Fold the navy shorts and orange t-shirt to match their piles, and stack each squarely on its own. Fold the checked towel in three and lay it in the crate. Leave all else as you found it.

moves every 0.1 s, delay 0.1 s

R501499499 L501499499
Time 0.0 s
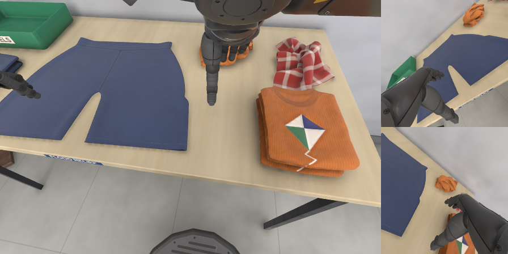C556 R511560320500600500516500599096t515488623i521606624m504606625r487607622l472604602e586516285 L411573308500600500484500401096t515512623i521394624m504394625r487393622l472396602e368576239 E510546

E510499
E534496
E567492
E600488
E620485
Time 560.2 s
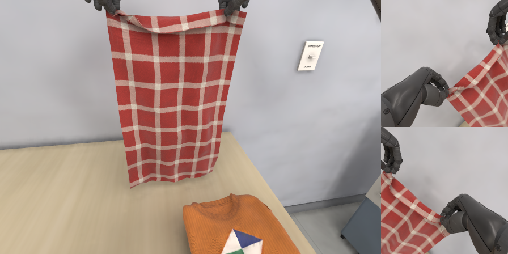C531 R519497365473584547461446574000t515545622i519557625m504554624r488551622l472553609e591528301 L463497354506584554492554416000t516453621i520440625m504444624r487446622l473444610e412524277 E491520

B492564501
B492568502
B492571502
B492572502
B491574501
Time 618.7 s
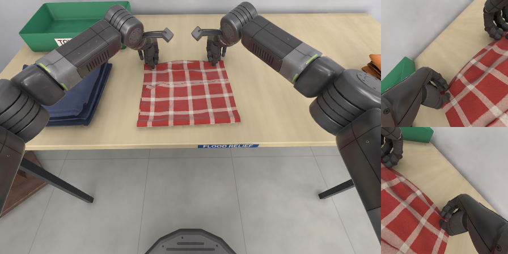C557 R520610396500600504477496597008t515538623i521560625m504562625r488557622l473559609e572565306 L467609392500600504489504401010t515463623i521439625m504437625r487443622l472441609e419567301 E500546

Rt501508498i500496499m500497499l500499500 L499502498t502485495i500508498m500504499
Rt501511496i500494498m500496498 Lt502484494i499510497m500505499
R500502498r500499500 Lt501488495i499508498r500501500l501501500
Rt501506498l500499500 Lt501494497i500506498r500502500
Rt501512495i499492498m500496499 Lt501492496i500508497m500502499l500502500
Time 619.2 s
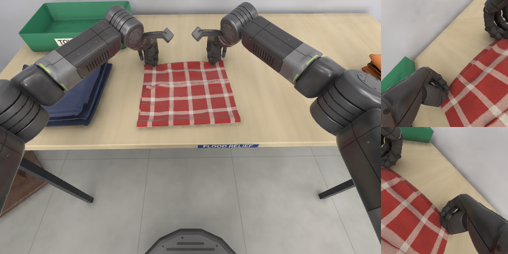C557 R521610396500600504477496597001t516543622i521558624m504560624r488556622l473559609e572565306 L467609392500600504489504401000t516452620i520444624m504443624r487443622l472441609e418568301 E500546

Rt502516493i499490497m500495499 L499502498t502492497
R500501498t503520490i499487495m500494498 Lt502485493i499511496m500503499r500501500
Rt503521490i500486495m500493498r500499500l500499500 Lt503484492i499512495m500504499
R501502498i500485494m500494497 Lt503484492i499513495r500501500l500501500
Rm500494497 Lt503484492r500501500
Rt502519490i498484494m501493497r500498500l500498500 Li499514495m501503499r500501500l500502500
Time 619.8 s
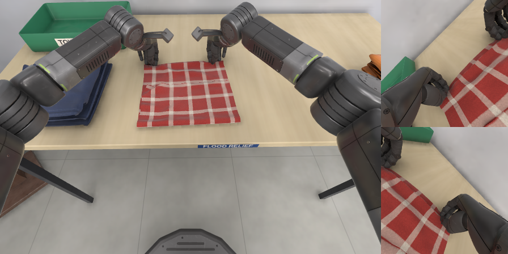C557 R521610396499600504477496597000t516547621i522558625m504559625r488555622l473557609e573565306 L467609392500600504489504401000t515450619i521444624m504445623r487445622l472443609e418568301 E500546

Lr500501500
L500502498m500504499r500501500
Rt503519490m500492497 Lt504484492i499515494m500504498r500501500
Lr500501500
Lm500504498r500501500l501501500
Rt503520490i500484494m500492497 Lt503483491
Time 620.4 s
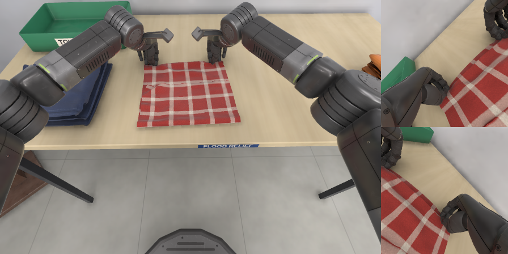C557 R520610396499600504477496597000t515547621i520558625m504559625r488553622l473555609e573565306 L467609392500600504489504401000t515449620i522444625m504446623r487447622l472445609e418568301 E500546

R501501498 L500501498m500504498r500501500
R501498498r500499500 L500498498
R501495497t503521489i499484493m501491496l500499500 L500496498i498516494
R500493497 L500493497
R500491497t504517491r500499500l500498500 L500491497m501505498
R500490497l500499500e501493501 L500491497t504483491r500501500l500501500
